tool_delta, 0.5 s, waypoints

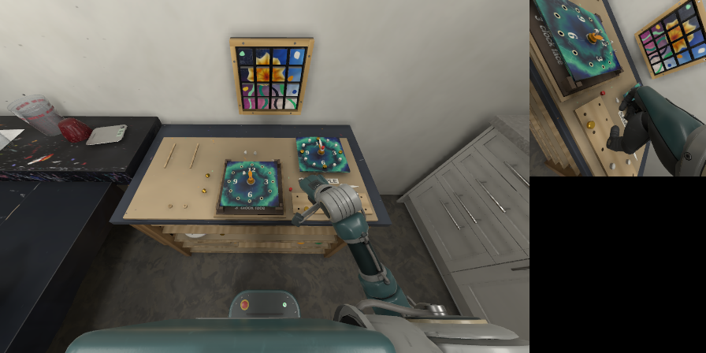R 159 549 309, 25 96 16, -43 -5 90, 19, tips 17 23 106, 17 71 107, 6 44 74, -10 40 66, -21 39 59. Base. Head 0 54. Camera 1454, 0 81 59, 100 0 0

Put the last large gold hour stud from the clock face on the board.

R507489501508532519500i500500500m500500499r500500500l500500499
